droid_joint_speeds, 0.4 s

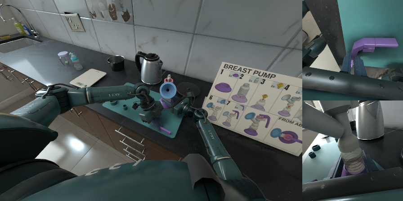R joints 29 -4 -25 60 -90 38 -84, 590 96 54, 48 87 -13, 88 -48 0, 47. L joints 58 42 -78 98 -89 67 118, 410 88 24, -16 -48 -86, 94 -35 1, 9. Torso joints 459. Base. Head 19 46. Camera 105 26 528, 66 23 -72, 33 -95 0

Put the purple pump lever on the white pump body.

[0.00, 0.00, 0.00, 0.01, 0.00, 0.00, 0.00, 0.66, 0.16, 0.10, 0.11, 0.24, 0.04, 0.11, -0.14, 1.00, 0.000, 0.000, 0.000, 0.000, 0.00, 0.00]
